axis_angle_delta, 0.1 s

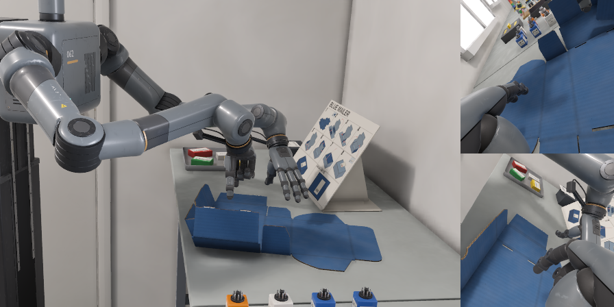R 558 -43 137, 1 -2 -100, 9 100 -2, 57, tips 17 -4 123, 28 96 125, 6 44 75, -13 40 67. L 654 164 61, 3 -4 -100, -50 86 -5, 96, tips 18 35 107, 33 -137 102, 6 -146 107, -22 -141 100. Base. Camera 763 -1369 600, -16 95 -27, 98 18 5

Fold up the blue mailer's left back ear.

right position: 0.1 0.6 -3.2; rotation: 0.74 0.00 -0.67 0.9; thumb: 0.0 0.0 0.0; index: 0.0 0.0 -0.1; middle: 0.0 0.0 0.0; ring: 0.0 0.0 0.0
left position: 2.6 2.0 0.8; rotation: -0.23 -0.13 0.96 6.7; thumb: 0.0 0.0 0.0; index: 0.0 0.1 0.0; middle: 0.0 0.0 0.0; ring: 0.0 -0.1 0.0
base: 0.0 0.0 0.0
